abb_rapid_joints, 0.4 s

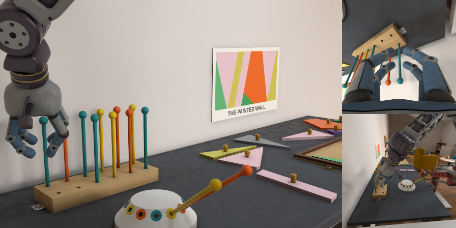R joints 68 52 76 -37 40 -10, 463 -738 137, -25 -42 -87, 85 -53 1, 17, tips 18 -17 147, 18 16 146, -18 17 146, -18 -17 146. Torso joints 429. Base. Camera 758 -49 326, -67 -72 -18, -74 68 0
MoveAbsJ [68.3,52.3,75.5,-37.2,39.7,-9.6], vmax, fine, tool0;
g_MoveTo 17.2;
Set_thumb [18.4,-16.7,146.9];
Set_index [18.4,16.4,146.3];
Set_middle [-18.4,16.8,146.5];
Set_ring [-18.4,-16.9,146.3];
Set_torso [428.8];
Set_base [0.0,0.0,0.0];

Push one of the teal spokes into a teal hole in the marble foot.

MoveAbsJ [68.7,52.9,75.0,-37.4,39.3,-9.6], vmax, fine, tool0;
g_MoveTo 17.6;
Set_index [18.4,16.4,146.1];
Set_middle [-18.4,16.9,146.4];
Set_ring [-18.4,-17.0,146.0];
